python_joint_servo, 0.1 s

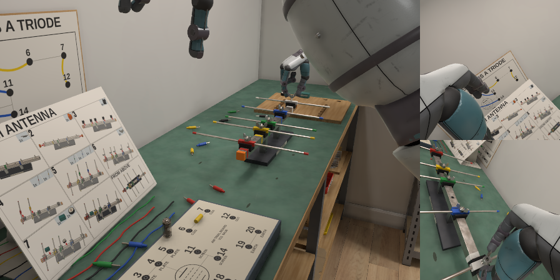R joints 69 72 -60 110 83 -48 -11, 646 -332 143, 2 2 -100, 73 68 3, 16, tips 22 32 153, 23 81 154, 9 55 80. L joints 34 58 28 114 69 -78 1, 625 548 452, 42 -7 -91, -89 16 -42, 119, tips 21 14 152, 30 -130 154, 6 -130 154. Torso joints 510. Base. Camera 286 1056 498, 42 -83 -37, -89 -45 0
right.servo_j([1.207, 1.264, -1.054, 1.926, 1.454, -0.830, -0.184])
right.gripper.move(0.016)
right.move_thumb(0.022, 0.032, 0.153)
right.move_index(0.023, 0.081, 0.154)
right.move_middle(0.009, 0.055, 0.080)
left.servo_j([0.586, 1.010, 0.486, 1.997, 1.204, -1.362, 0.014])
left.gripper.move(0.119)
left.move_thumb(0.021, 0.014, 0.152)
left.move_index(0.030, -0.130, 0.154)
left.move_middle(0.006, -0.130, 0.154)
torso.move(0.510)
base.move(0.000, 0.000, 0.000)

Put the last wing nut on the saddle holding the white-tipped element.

right.servo_j([1.207, 1.261, -1.055, 1.924, 1.451, -0.830, -0.182])
right.gripper.move(0.001)
right.move_thumb(0.023, 0.043, 0.150)
right.move_index(0.025, 0.071, 0.152)
left.move_thumb(0.021, 0.013, 0.152)
